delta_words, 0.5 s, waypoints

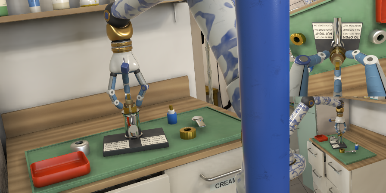R -78 263 980, -1 100 0, -91 0 42, 43, tips 0 -30 147, 26 15 146, -25 15 147. Base. Camera 1278, -3 25 97, 99 12 0

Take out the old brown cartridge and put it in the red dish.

R right 1 down 1 away 1 tipaway 0 close 15t500509500i496498500m504497499 B500500500
